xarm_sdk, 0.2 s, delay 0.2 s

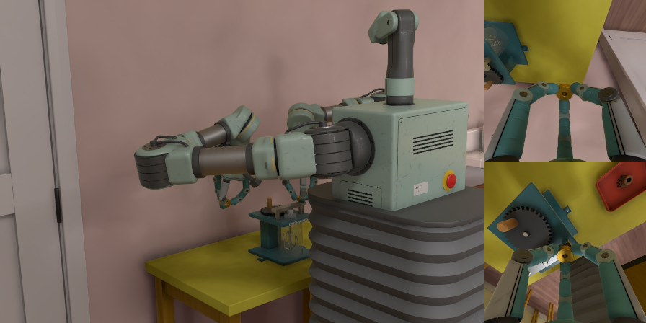R 474 -129 180, 0 1 -100, -92 -40 0, 21, tips 0 -19 147, 16 10 147, -16 9 147. L 456 170 228, 39 -5 -92, -50 83 -25, 22, tips 0 18 146, 16 -11 146, -15 -11 146. Base. Camera -829 1146 661, 76 -62 -20, -63 -77 -3
right.set_servo_cartesian([473.7, -129.0, 180.1, -179.7, 0.3, -66.6])
right.set_gripper_position(128)
right.move_thumb(0.0, -18.8, 146.7)
right.move_index(16.1, 9.5, 146.5)
right.move_middle(-16.2, 9.1, 146.9)
left.set_servo_cartesian([456.0, 169.8, 228.1, -164.5, 17.4, -144.4])
left.set_gripper_position(130)
left.move_thumb(0.0, 18.1, 146.0)
left.move_index(16.2, -11.3, 145.7)
left.move_middle(-15.2, -10.8, 145.9)
base.move(0.0, 0.0, 0.0)

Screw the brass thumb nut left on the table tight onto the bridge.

right.set_servo_cartesian([474.4, -130.2, 179.8, -180.3, 0.3, -124.9])
right.set_gripper_position(41)
right.move_thumb(0.0, -9.2, 142.6)
right.move_index(5.8, 2.7, 141.5)
right.move_middle(-4.4, 2.6, 141.4)
left.set_servo_cartesian([456.1, 169.5, 228.5, -164.6, 17.4, -144.4])
left.set_gripper_position(41)
left.move_thumb(0.0, 11.5, 143.1)
left.move_index(4.6, -6.7, 140.2)
left.move_middle(-3.6, -6.6, 140.3)
base.move(0.1, 0.0, 0.0)
